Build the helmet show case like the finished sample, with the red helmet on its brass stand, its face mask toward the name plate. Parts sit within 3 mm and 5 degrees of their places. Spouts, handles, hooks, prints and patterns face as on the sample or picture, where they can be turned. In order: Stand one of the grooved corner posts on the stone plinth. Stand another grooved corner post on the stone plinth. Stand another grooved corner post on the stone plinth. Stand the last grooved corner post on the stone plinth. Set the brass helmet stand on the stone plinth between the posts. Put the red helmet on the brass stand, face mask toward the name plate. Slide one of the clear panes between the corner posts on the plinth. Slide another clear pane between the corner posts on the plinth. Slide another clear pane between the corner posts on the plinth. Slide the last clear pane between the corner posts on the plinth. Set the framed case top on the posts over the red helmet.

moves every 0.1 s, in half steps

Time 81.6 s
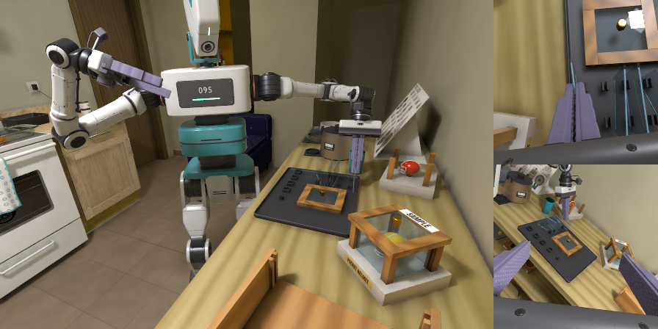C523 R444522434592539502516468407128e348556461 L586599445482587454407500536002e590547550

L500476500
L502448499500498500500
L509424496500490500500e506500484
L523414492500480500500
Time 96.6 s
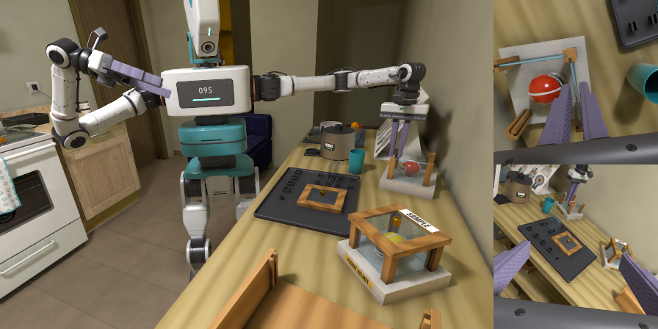C523 R444522434592539502516468407128e348557461 L623589456496600494419500559013e598534529

L489466500499498503500
L466480501495496504500
Re502500499 L442490501490494507500e493510535
L420498501485492511500e488516553
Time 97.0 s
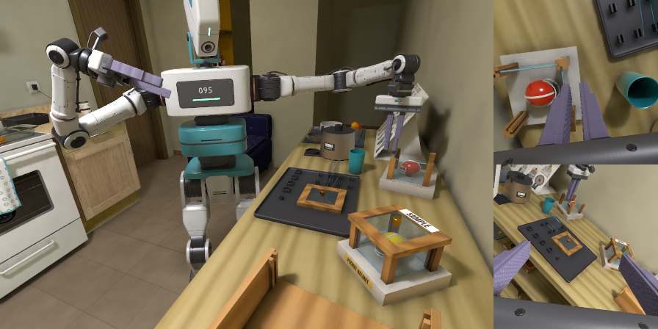C523 R444522434592539502516468407128e348557461 L616584456494599490418500557013e597535532

L405504501481492512500e485514556
L399506503481492512500e481516558
L399508502482490514500
L399510502482490514500
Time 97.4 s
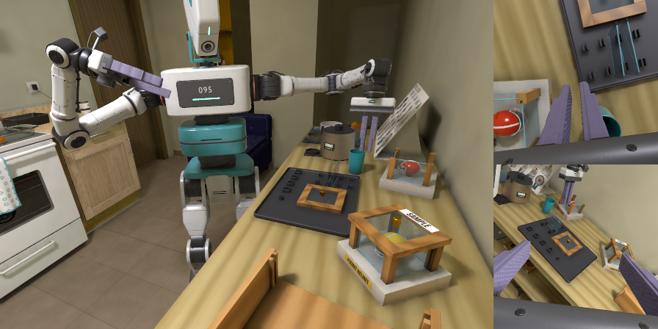C523 R444522434592539502516468407128e348557461 L594585457487596476414501551013e593538545

L400510501481490512500
L405512501481490512500e471522556
L414514502481492512500e471522545
L435514501486496508500e477518534
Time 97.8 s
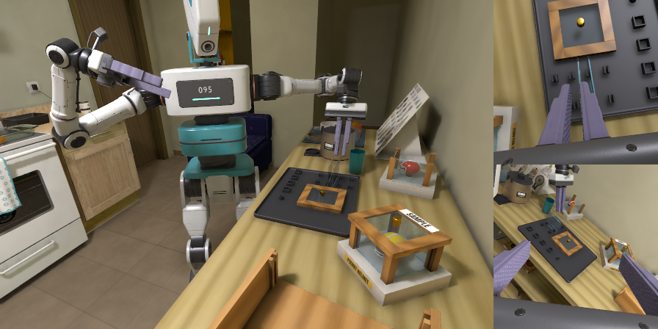C523 R444522434592539502516468407128e348557461 L574587457481590461410500544013e587542557

L460514502492498506500
L482508499
hold
L500502500500500500500
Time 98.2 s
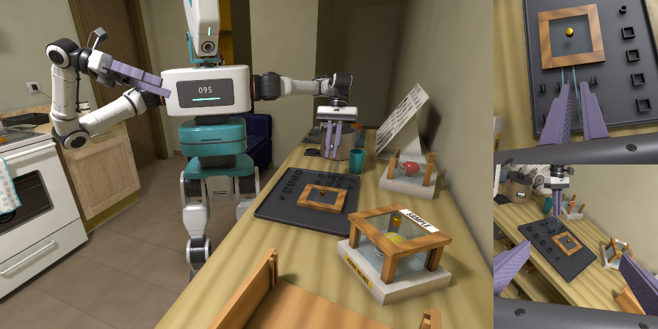C523 R444522434592539502516468407128e348557461 L568589457480588458410500543013e585544559

hold
hold
L500522500
L500542500
